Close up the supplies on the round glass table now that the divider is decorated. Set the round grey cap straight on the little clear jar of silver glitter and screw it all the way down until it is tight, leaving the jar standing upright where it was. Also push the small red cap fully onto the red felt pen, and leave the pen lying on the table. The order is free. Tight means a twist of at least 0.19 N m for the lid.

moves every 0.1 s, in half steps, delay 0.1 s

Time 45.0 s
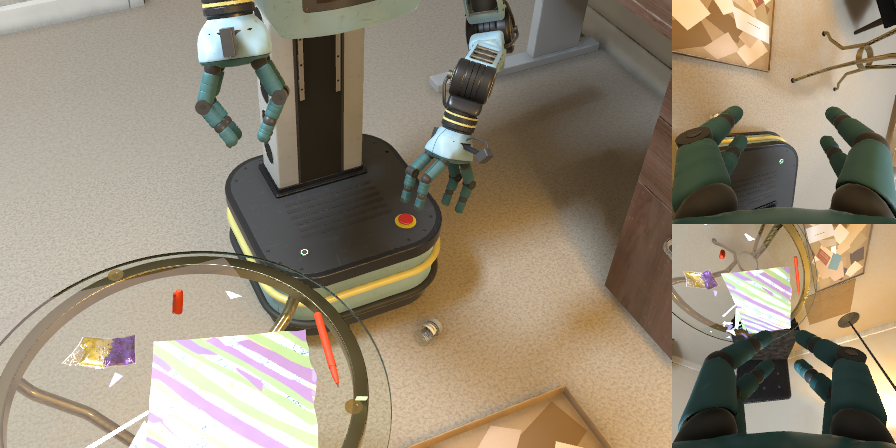C544 R472655452512588455599488504022t519481631i519519631m481519631r481481631e415617534 L543759533474588459423456454086t519551631i519449631m481449631r481551631e576728627

L544596552543484489500e543486482
L544598552543484489500e545484477
L544596552543484489500e536486472
L543592549542484488500e519492472
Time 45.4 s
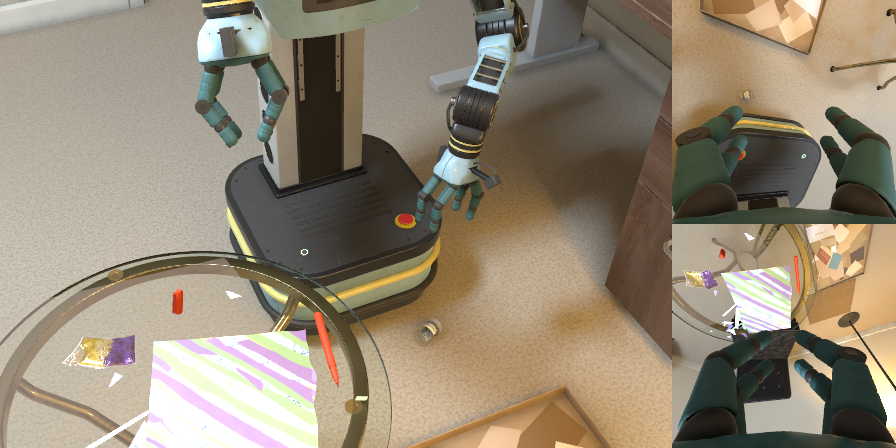C544 R472655451512588455599488504022t519481631i519519631m481519631r481481631e415617534 L551776542484597482425476438086t519551631i519449631m481449631r481551631e583726625

R499498502 L539582544537484489500e518492470
L533570536530488491500e513496473
L522544524519492493500e509496480
hold
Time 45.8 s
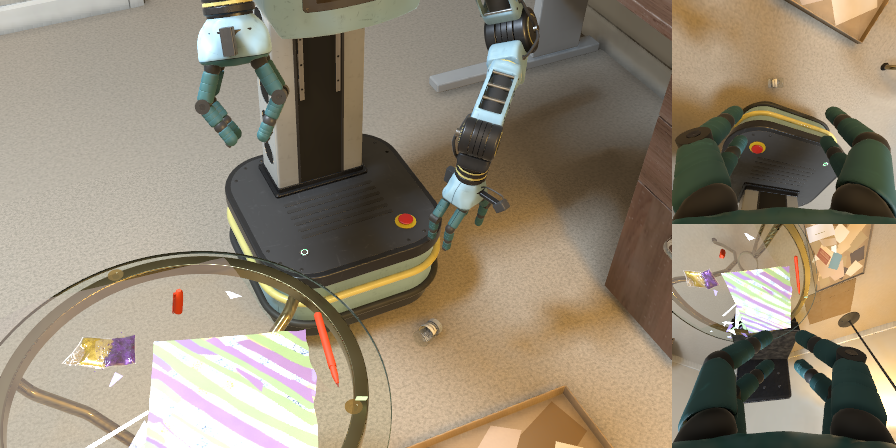C544 R472655451512588455599488504022t519481631i519519631m481519631r481481631e415617534 L558791551491600504431496428086t519551631i519449631m481449631r481551631e586725620

hold
L499500502500500500500
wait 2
R501504503 L500504500
R501512503e501516498 L500512500e501514498
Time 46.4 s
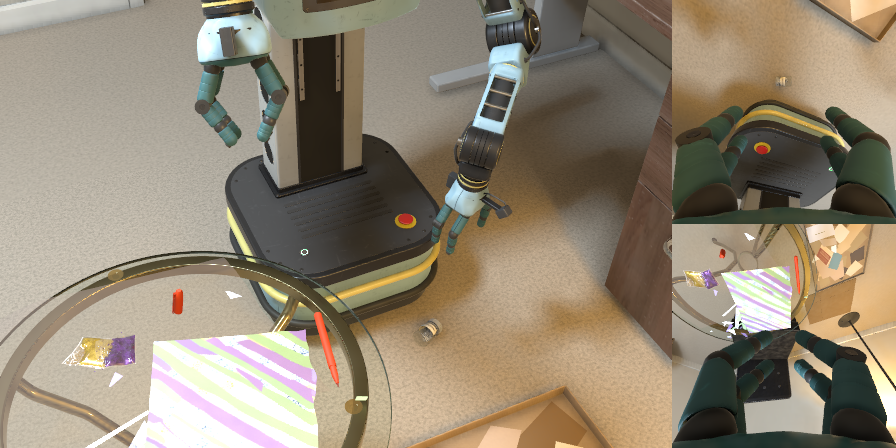C544 R472655451512588455599488504022t519481631i519519631m481519631r481481631e415617534 L559794552492599507432500427086t519551631i519449631m481449631r481551631e586724619

R499524502e503528499 L500524500e501528498
R499536502e503542499 L500536500e500542500
R499546502e503548499 L500548500e500548500
R501556503e501554498 L499558502e498552499
